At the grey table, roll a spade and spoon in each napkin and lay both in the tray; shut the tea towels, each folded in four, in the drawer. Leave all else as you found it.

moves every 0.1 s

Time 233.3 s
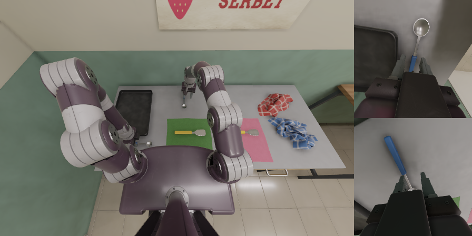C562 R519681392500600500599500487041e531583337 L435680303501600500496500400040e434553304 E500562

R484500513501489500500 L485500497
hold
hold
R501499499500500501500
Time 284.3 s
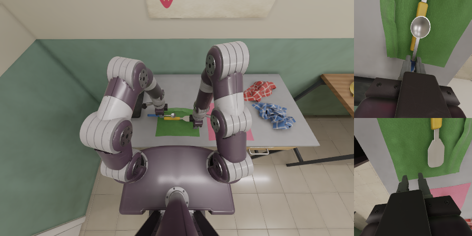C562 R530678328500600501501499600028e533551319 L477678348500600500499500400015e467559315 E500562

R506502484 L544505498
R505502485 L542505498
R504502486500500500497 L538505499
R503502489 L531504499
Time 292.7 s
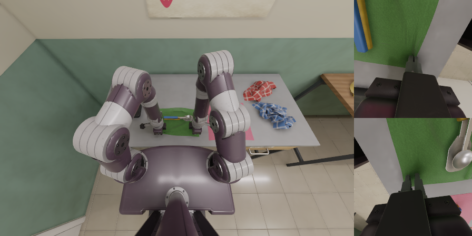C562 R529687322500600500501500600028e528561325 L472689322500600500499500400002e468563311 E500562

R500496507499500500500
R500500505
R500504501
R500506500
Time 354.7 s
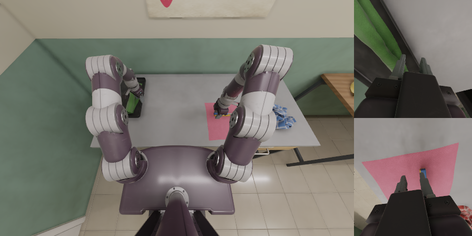C562 R568675347500600500501500600036e562554319 L436674378501600503577501436040e442566329 E500562

R519504506 L530497482499519501496
R519503506 L529497481499519501500
R519503507 L529497482500518500500
R518503506 L528497483499518500500
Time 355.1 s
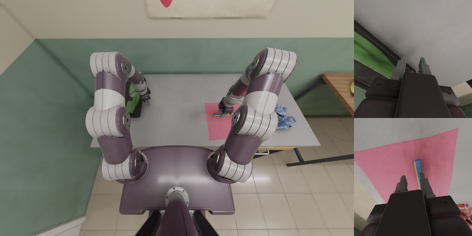C562 R577677351499600500501500600036e567557321 L449673371501600503555502417036e450561325 E500562

R516503506500500499503 L526497483499518500496
R515503506 L524497484499518500500
R514502505 L522498486499518500500
R513502504 L520498487499519500500
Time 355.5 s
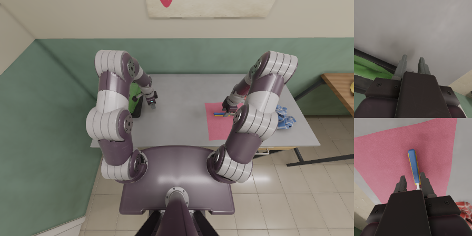C562 R584678353500600500501500600039e571560322 L460672364500600501530501405032e456558322 E500562

R511501504 L518498488500519500496
R509501503 L514498491500518500500
R507500502 L510499492499517500500
L506499495499511500500
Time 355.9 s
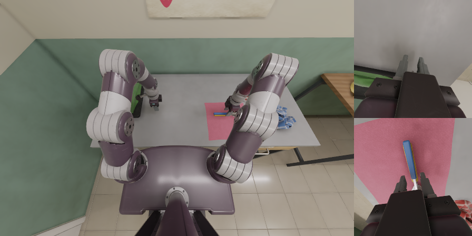C562 R588679355500600500501500600039e573562322 L466672360500600500502500400028e460556320 E500562

hold
hold
R499499499
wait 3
L498499499
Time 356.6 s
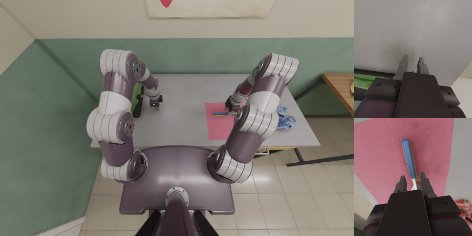C562 R588679355500600500501500600039e573562322 L467671360500600500499500400028e460556320 E500562

hold
hold
hold
R500503499
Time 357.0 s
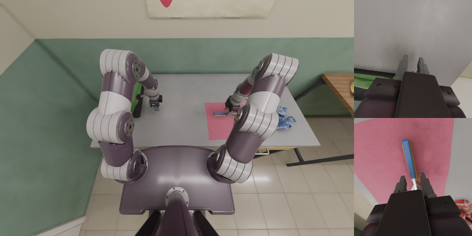C562 R588679355500600500501500600039e573562322 L466671360500600500499500400028e460556320 E500562

R500507499
R500510498
R500511498
R500511499
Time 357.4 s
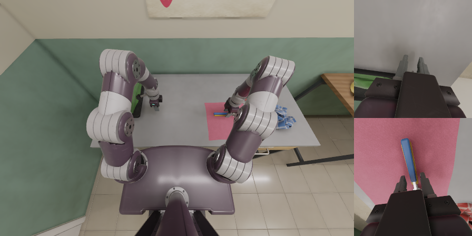C562 R588684355500600500501500600039e574565324 L466671360500600500499500400028e460556320 E500562

R500510499
R500507499
R500505499
hold
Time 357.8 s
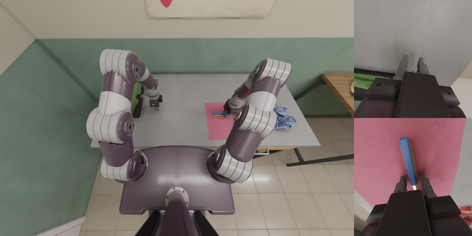C562 R589688355500600500501500600039e575568325 L466671360500600500499500400028e460556320 E500562

hold
R500498499501499500489
hold
R499499499500500500500
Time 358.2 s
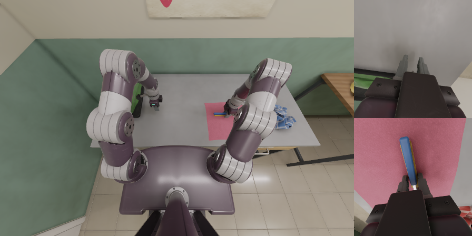C562 R589688355500600501500499600028e576568325 L466671360500600500499500400028e460556320 E500562

hold
hold
R500499499500500500472
hold
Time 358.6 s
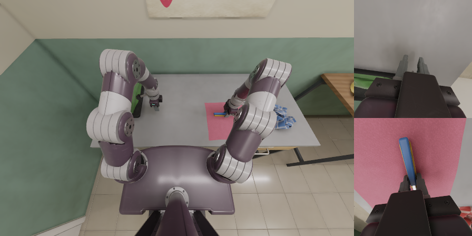C562 R589688355500600500500500600021e576568325 L466671360500600500499500400028e460556320 E500562

hold
R499499499
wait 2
R499497499
R500495498
R500495497
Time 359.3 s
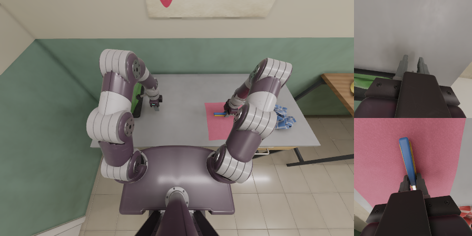C562 R589687355500600500500500600021e575567325 L466671360500600500499500400028e460556320 E500562

R499496495
R499497493
R499497492
R498498492
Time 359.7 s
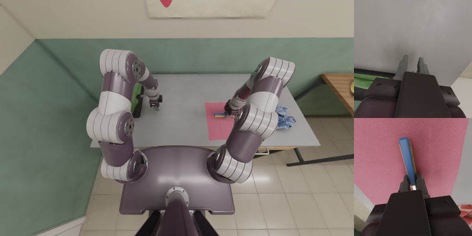C562 R589686352500600500500500600021e575566324 L466671360500600500499500400028e460556320 E500562

R498499492
R499501494
R499502496
R499502497
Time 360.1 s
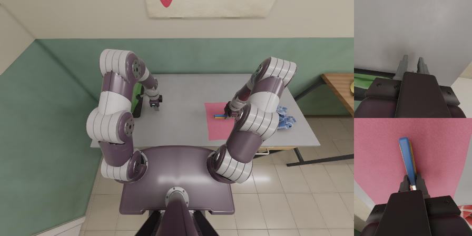C562 R588687350500600500500500600021e576566323 L466671360500600500499500400028e460556320 E500562

R499502498500501500500
hold
R499499499500500500506
hold
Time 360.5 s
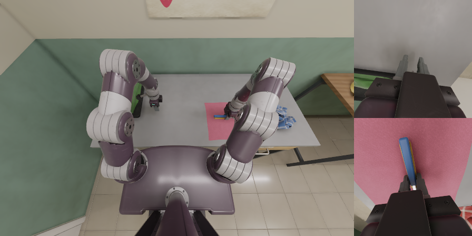C562 R588688350500600500501500600021e576566324 L466671360500600500499500400028e460556320 E500562

R499499499500500500515
hold
R500498499
R500494499
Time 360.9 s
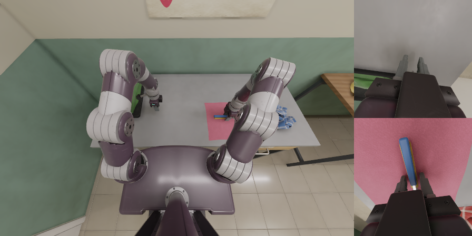C562 R588688350500600500501500600036e576566324 L466671360500600500499500400028e460556320 E500562

R499490499
R499484499
R499479500
R500479500
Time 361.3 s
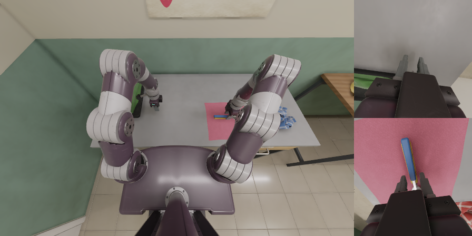C562 R588681350500600500501500600036e575561321 L466671360500600500499500400028e460556320 E500562

R499483499500500500500
R499490499
hold
L500500500
